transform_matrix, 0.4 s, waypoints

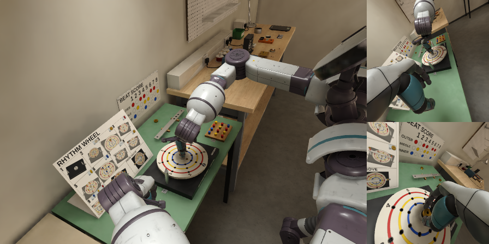R 676 -3 102, 0 -1 -100, 54 -84 1, 18, tips 22 40 152, 34 79 154, 9 77 154. L 598 388 215, 1 0 -100, -42 91 0, 42, tips 22 -27 153, 34 -89 154, 9 -89 154. Base. Camera 246 748 923, 39 -70 -60, -89 -46 -4
right matrix: 0.839 0.544 -0.003 0.676 0.544 -0.839 -0.013 -0.003 -0.010 0.009 -1.000 0.102; gripper: 0.018; thumb: 0.022 0.040 0.152; index: 0.034 0.079 0.154; middle: 0.009 0.077 0.154
left matrix: -0.910 -0.415 0.013 0.598 -0.415 0.910 0.002 0.388 -0.012 -0.004 -1.000 0.215; gripper: 0.042; thumb: 0.022 -0.027 0.153; index: 0.034 -0.089 0.154; middle: 0.009 -0.089 0.154
base: 0.000 0.000 0.000

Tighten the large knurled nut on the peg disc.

right matrix: 0.837 0.547 -0.004 0.676 0.547 -0.837 -0.011 -0.003 -0.009 0.007 -1.000 0.102; gripper: 0.029; thumb: 0.022 0.032 0.152; index: 0.034 0.086 0.154; middle: 0.009 0.085 0.154
left thumb: 0.022 -0.026 0.153; middle: 0.009 -0.090 0.154
